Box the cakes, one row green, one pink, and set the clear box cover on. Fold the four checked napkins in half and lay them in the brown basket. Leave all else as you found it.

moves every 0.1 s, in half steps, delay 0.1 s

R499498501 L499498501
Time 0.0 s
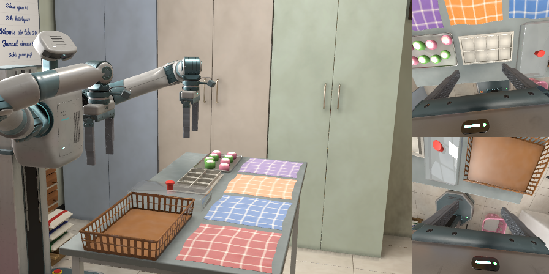C512 R419594600500600500478500402128e362542540 L488595702500600500478500402128e468540784

L498500504500498500500
L501502507500496500496
L503506513500492500500
L506510519500488500495
L510516526500482500500
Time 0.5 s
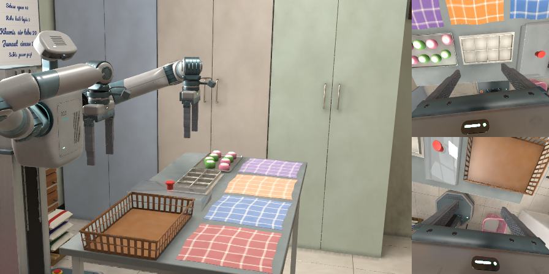C512 R419594600500600500478500402128e362542540 L488595702500600500480500402124e468540784

L512520532500476500495
L516526539500472500500
L520528544500468500493
L521532548500464500500
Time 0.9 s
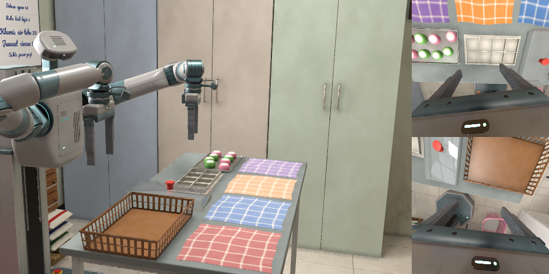C512 R419594600500600500478500402128e362542540 L490598707500600500491500400114e467542788

L522534552499460499493
L525538555499456499500
L526540560500454500492
L527542561500454500500e489522542
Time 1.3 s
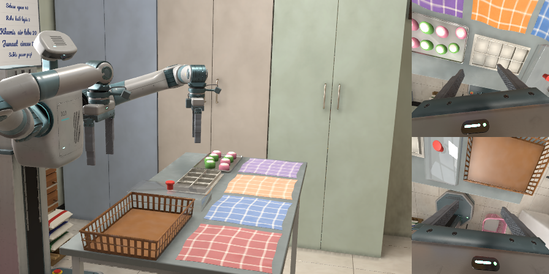C512 R419594600500600500478500402128e362542540 L494604714500600500512500401100e466545794

L529542563500454500493e488518540
L527542561500454500500
L527542561500452500493
L527540561500454500500
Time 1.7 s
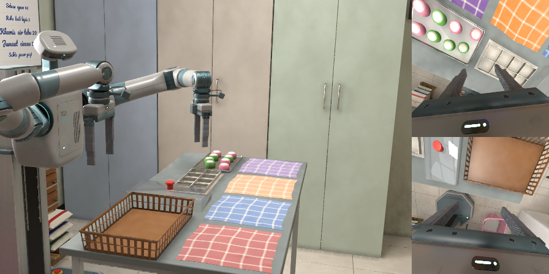C512 R420594600500600500478500402128e362542540 L499611724500600500537500407085e464548801

L526540560500454500495
L526538557500458500500
L524536554501460499495
L523532550500462497500
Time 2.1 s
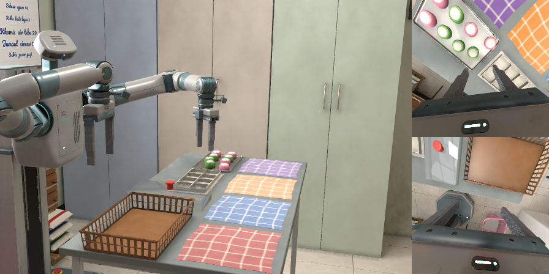C512 R420594600500600500478500402128e362542540 L503617733499600500559500419073e462552807

L520530544501466499497
L516526539500470500500
L514522533500474500500
L510516526499480499500
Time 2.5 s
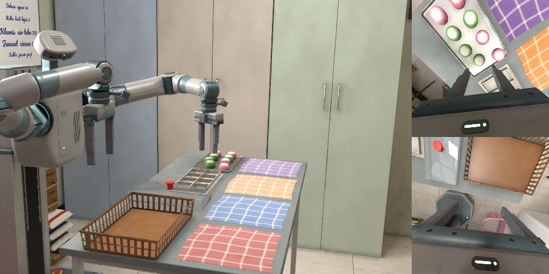C512 R419594600500600500478500402128e362542540 L507623740500600500574500432065e460555811

L507512517499486499500
L505506512
L501502507500496500500
hold
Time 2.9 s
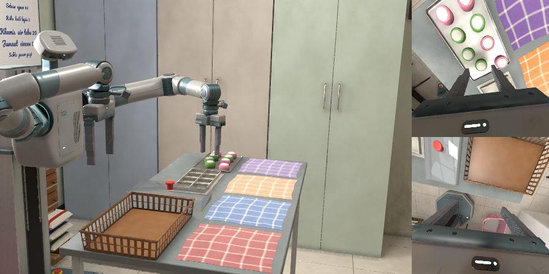C512 R419594600500600500478500402128e362542540 L508625743500600499580500440065e459557814

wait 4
L497496500
hold
hold
hold
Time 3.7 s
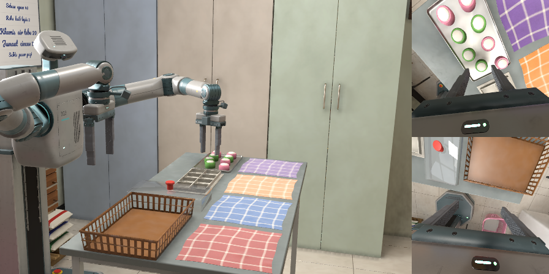C512 R420594600500600500478500402128e362542540 L508625744500600500580500440065e459557814

L499500501
L499506501
L499514501
L499526499
L499538499
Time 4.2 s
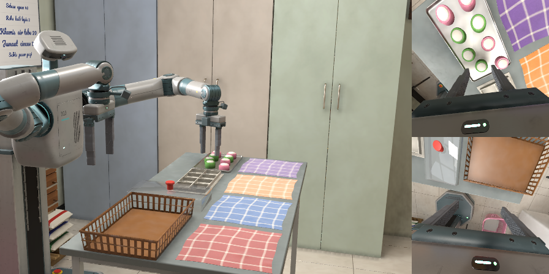C512 R420594600500600500478500402128e362542540 L508626744500600500580500440065e459557814

L500546497e506518495
L500548497e506518495
L500540497e508512491
L499532499e504514496
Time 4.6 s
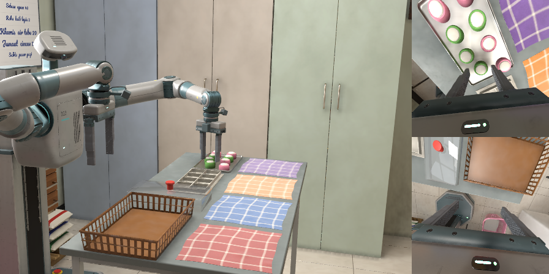C512 R420594600500600500478500402128e362542540 L509634743500600500580500440065e460560813

hold
L497510500501498499500
L499502501
hold
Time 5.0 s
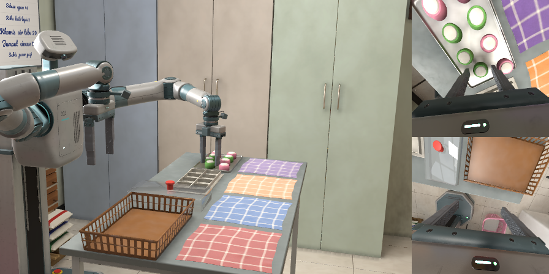C512 R420594600500600500478500402128e362542540 L509637743500600500580500440065e461561813

L499498501500500500500
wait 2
L499498501500500500497
L499498501500500500496
hold
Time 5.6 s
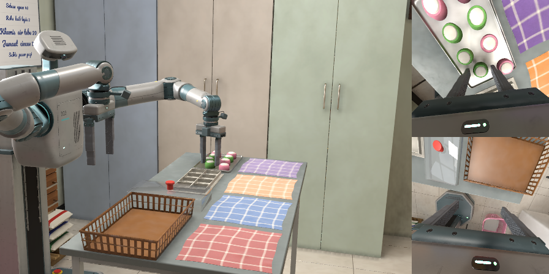C512 R420594600500600500478500402128e362542540 L509637743500600500580500441061e461561813

L497498500500500500497
hold
L497498500500500500497
hold
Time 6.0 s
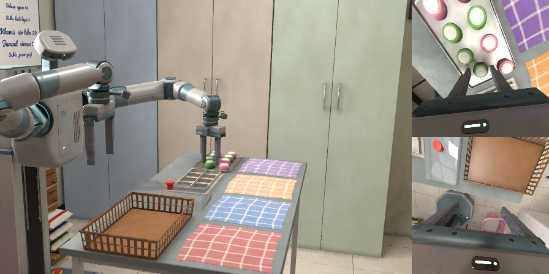C512 R420594600500600500478500402128e362542540 L509637743500600500580500441055e461561813

L499498501500500500497
hold
L499498501499500499497
hold
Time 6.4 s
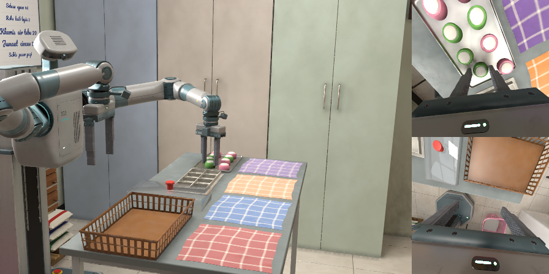C512 R420594600500600500478500402128e362542540 L509637743500600500580500441049e461561813

L499498501500500500497
L499498501500500500500
L499498501500500500497
hold
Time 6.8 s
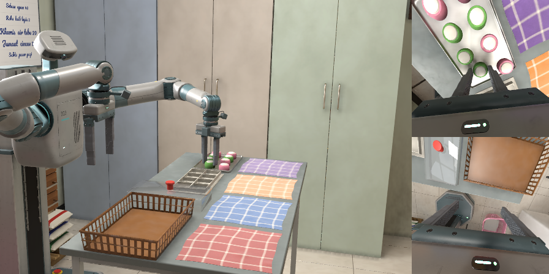C512 R420594600500600500478500402128e362542540 L509637743500600500580500441045e461561813

hold
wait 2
L499490501
L499480501
L497466500
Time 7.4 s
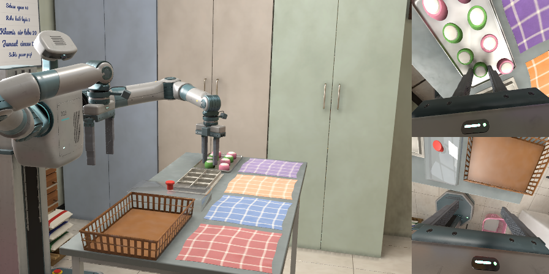C512 R420594600500600500478500402128e362542540 L509636743500600500580500440044e461561813

L497456500
L497456500
L499458499
L496468493500502500500
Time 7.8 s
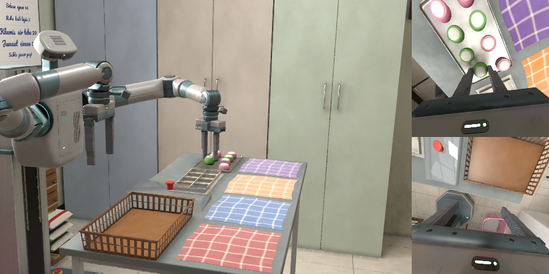C512 R419594600500600500478500402128e362542540 L509630743500600500580500441044e460559813

L494478484
L486486469500506500500
L480490453500508500500
L473490436500512500500
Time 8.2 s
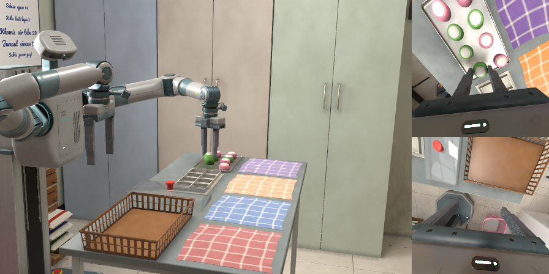C512 R420594600500600500478500402128e362542540 L508627740500600500579500439044e461557812

L469492423500512500500e526488448
L466492413500514500500e528486441
L463492404500516500500e531488430
L461494401500518500500e530488428
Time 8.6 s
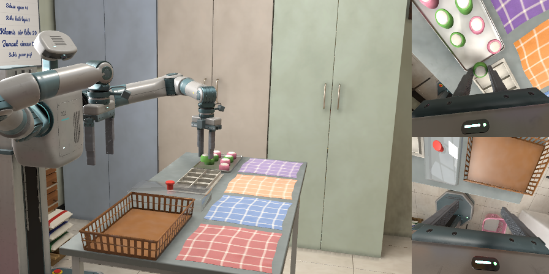C512 R420594600500600500478500402128e362542540 L503626728500600500575500434044e464555805

L461494401500516500500
L463496404500516500500
L464496409499516501500
L464498411499516501500
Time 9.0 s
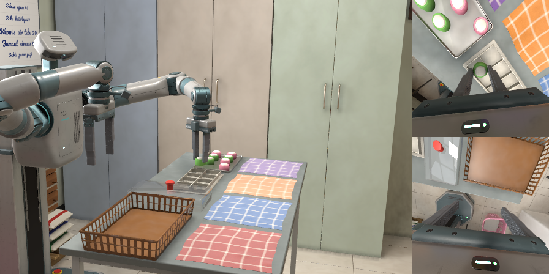C512 R420594600500600500478500402128e362542540 L497625712500600501569500427044e469553794

L466498413497514500500
L463500410499514499500
L462502406499516499500
L461502401500518500500e515494409
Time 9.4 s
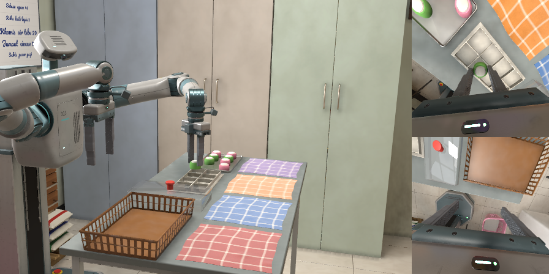C512 R420594600500600500478500402128e362542540 L492625698500600500562500422044e472553782

L461502401499518501500
L463502404499516501500
L463504410499514501500
L467504420499514499500
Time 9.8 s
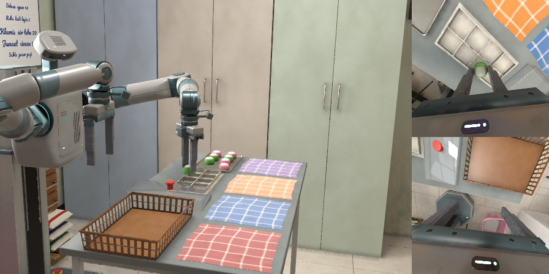C512 R419594600500600500478500402128e362542540 L486626682500600500555500416044e474552768

L472506432499512499500
L478506448499510499500
L484508464
R498498504 L490510480
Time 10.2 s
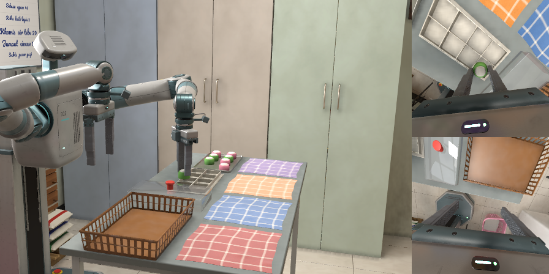C512 R419594600500600500478500402128e362542540 L482627671500600500549500413044e475553757

L495516491
L499522499
L499530501
L499532501
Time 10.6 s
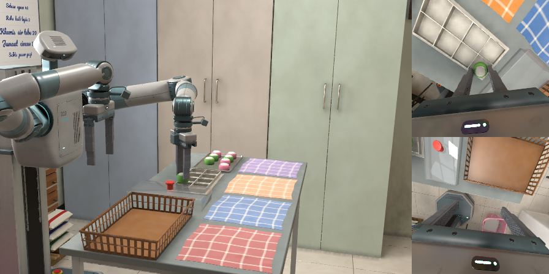C512 R419594600500600500478500402128e362542540 L481630669500600500549500413044e475555754

L499532501
L499526501
L497520503
L497512503
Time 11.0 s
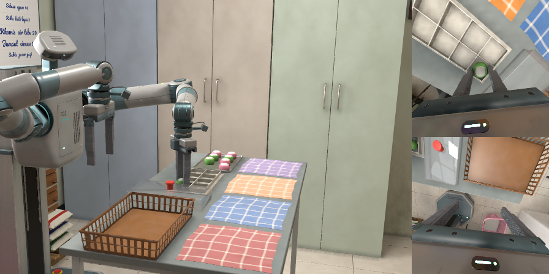C512 R419594600500600500478500402128e362542540 L481635669500600500549500413044e476558754

hold
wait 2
L500498503
hold
L500498503500500500518
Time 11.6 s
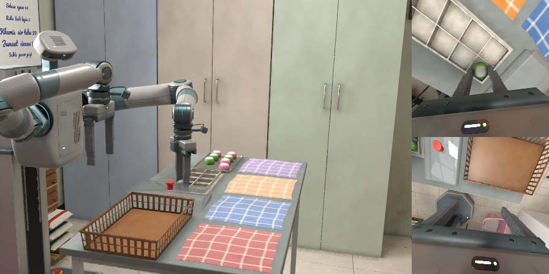C512 R419594600500600500478500402128e362542540 L481637669500600500549500413044e476559754

hold
hold
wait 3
L499486501
L499472501
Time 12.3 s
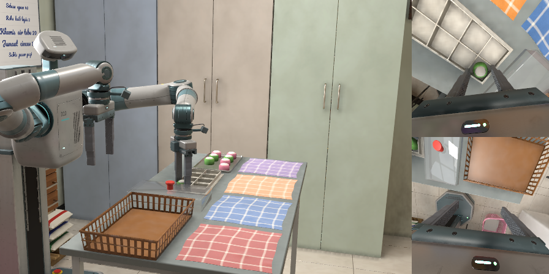C512 R419594600500600500478500402128e362542540 L481637669500600500549500413062e476559754

L499460501
L498458504
L501464510
L503474521
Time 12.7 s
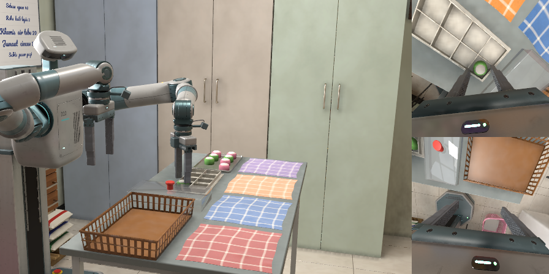C512 R419594600500600500478500402128e362542540 L481632669500600500549500413062e475556754

L510484542
L516488560e498490552
L523490581
L528492595
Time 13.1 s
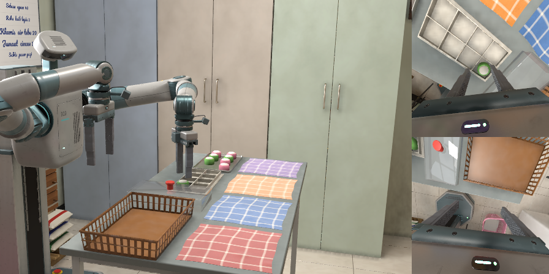C512 R419594600500600500478500402128e362542540 L483629674500600500549500413062e475554759

L530492607
L533494615
L535494621
L534494622
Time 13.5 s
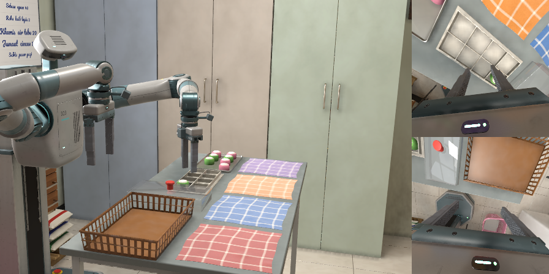C512 R419594600500600500478500402128e362542540 L488628690500600500549500413062e474554774

L533496618e474504598
L531496614
L532498611
L530498609
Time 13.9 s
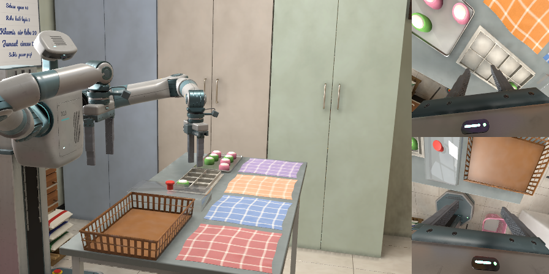C512 R419594600500600500478500402128e362542540 L493627708500600499549499413062e470555790

L531500614
L533502618
L535502621e461510580
L535502621e460508576
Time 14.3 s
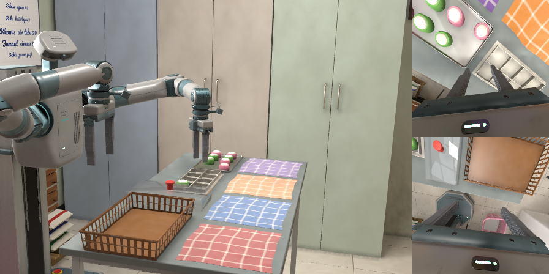C512 R419594600500600500478500402128e362542540 L499627726500600500549500413062e465557804

L534502620e460510570
L531504614e462514563
L528506601e469512549
L523506586
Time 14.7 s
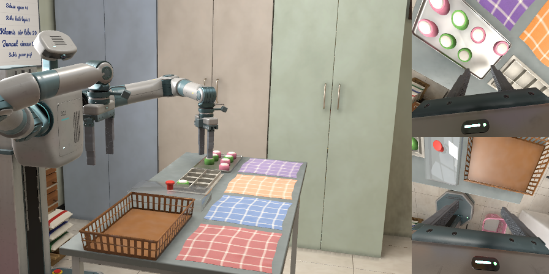C512 R419594600500600500478500402128e362542540 L504628744500600499549499413062e458558816

L519506566
L513506548
L507510529
L502514514
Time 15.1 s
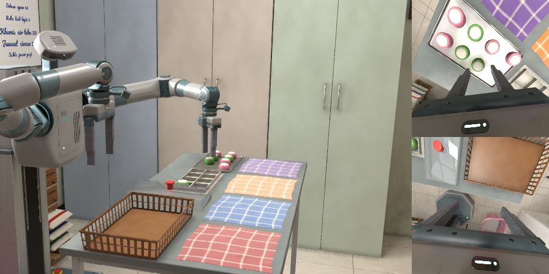C512 R419594600500600500478500402128e362542540 L508629756500600499549500413062e454560822

L500520506
L499524501
L499526501
L499526501
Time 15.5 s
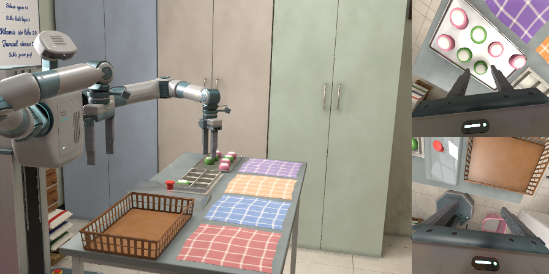C512 R420594600500600500478500402128e362542540 L508632758500600500549500413062e453561823

L499522501
L497516500
hold
L499504499
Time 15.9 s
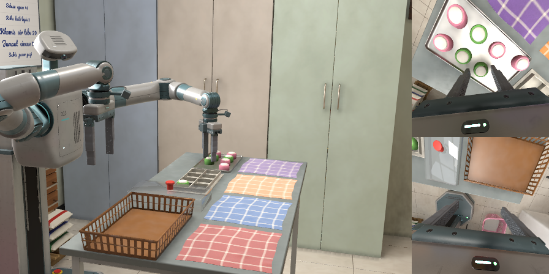C512 R420594600500600500478500402128e362542540 L508636758500600500549500413062e454563823

hold
hold
L499498501
hold
L499498501500502500497
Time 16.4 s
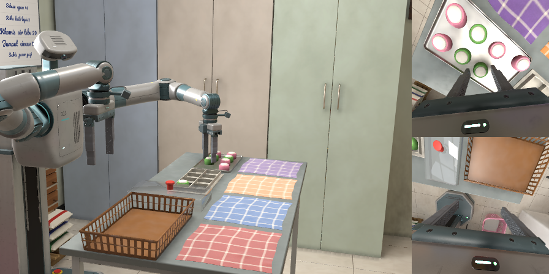C512 R420594600500600500478500402128e362542540 L508637758500600500549500413062e454564823

L499498501500502500496
hold
L497498500500500500497
hold
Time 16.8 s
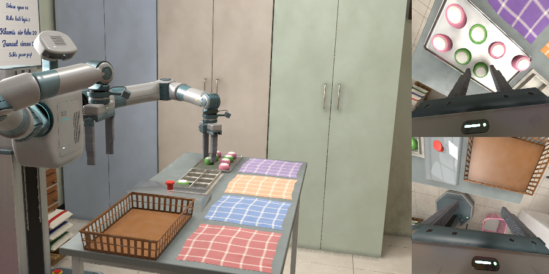C512 R420594600500600500478500402128e362542540 L508637758500600500548500412055e454564823

L497498500500500500497
hold
L499498501500500500497
hold
